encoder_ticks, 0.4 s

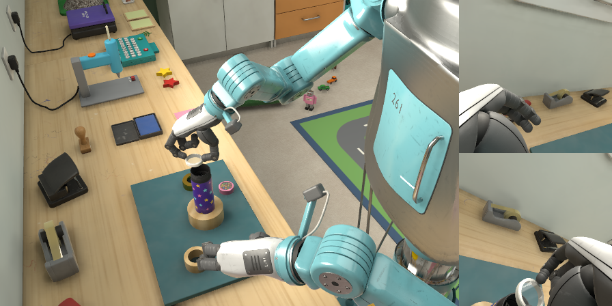R joints 42 22 -41 115 8 -109 62, 501 -169 952, 2 1 -100, 92 -38 1, 20, tips 17 22 107, 17 69 108, 6 44 63. L joints 16 28 -18 124 41 -61 58, 467 93 977, 6 -77 -64, -100 -8 0, 60, tips 15 -10 125, 21 -85 126, 4 -85 125. Torso joints 332. Base. Camera 523 552 1536, -11 -77 -62, -98 18 -6
2527,2303,1586,3354,2136,811,2752,20,17,22,107,17,69,108,6,44,63,2234,2366,1838,3459,2510,1350,2704,60,15,-10,125,21,-85,126,4,-85,125,332,0,0,2048

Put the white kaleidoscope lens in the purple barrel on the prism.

2502,2321,1587,3372,2147,831,2740,4,17,26,106,18,64,106,6,45,63,2235,2365,1838,3460,2509,1349,2705,60,15,-9,125,21,-85,126,4,-85,125,332,0,0,2048
